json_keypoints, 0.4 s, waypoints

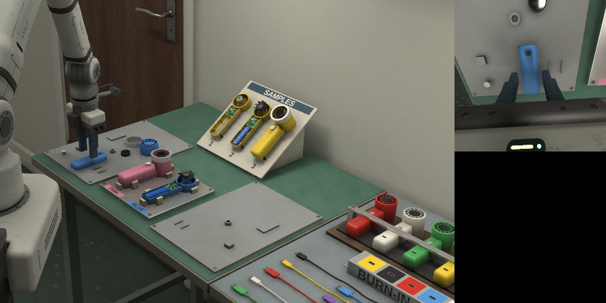R 535 -115 42, 0 0 -100, -74 -67 0, 39. Base. Camera -1230 -451 942, 89 -1 -45, 0 -100 2
{"arm": {"points": [534.4, -115.2, 161.8, 556.8, -95.4, 41.8, 513.2, -135.2, 41.7]}, "base": [0.0, 0.0, 0.000]}

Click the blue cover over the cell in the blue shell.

{"arm": {"points": [534.7, -115.2, 136.6, 559.5, -93.2, 16.6, 510.4, -137.3, 16.5]}, "base": [-0.1, 0.0, 0.000]}
